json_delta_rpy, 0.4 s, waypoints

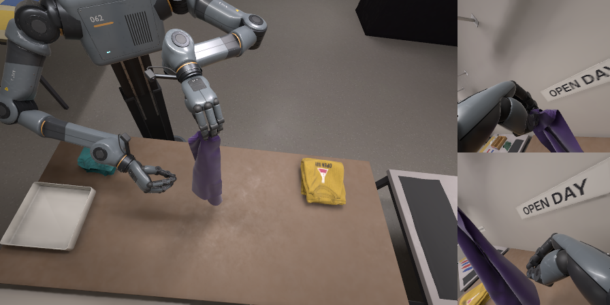R 591 -66 393, 25 86 -45, 96 -28 0, 0, tips 17 41 124, 24 52 125, 6 51 124, -13 51 121. L 622 54 626, 53 -2 -85, -85 0 -53, 0, tips 16 -45 120, 25 -58 124, 6 -58 123, -13 -54 121. Base. Camera 908 -82 1085, -39 30 -87, 50 86 7

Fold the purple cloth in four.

{"right": {"position": {"x": -0.1, "y": 0.5, "z": 0.0}, "thumb": {"thumb_x": 0.8, "thumb_y": 3.2, "thumb_z": -0.8}, "index": {"index_x": 0.1, "index_y": -2.9, "index_z": -1.0}, "middle": {"middle_x": 0.0, "middle_y": -0.9, "middle_z": -0.5}, "ring": {"ring_x": -0.2, "ring_y": 0.0, "ring_z": 0.0}}, "left": {"position": {"x": 0.1, "y": 0.2, "z": 1.0}, "thumb": {"thumb_x": 4.0, "thumb_y": -17.0, "thumb_z": -7.8}, "index": {"index_x": -0.9, "index_y": 14.2, "index_z": -5.9}, "middle": {"middle_x": 0.0, "middle_y": 6.2, "middle_z": -2.8}, "ring": {"ring_x": -0.1, "ring_y": 0.1, "ring_z": 0.0}}}
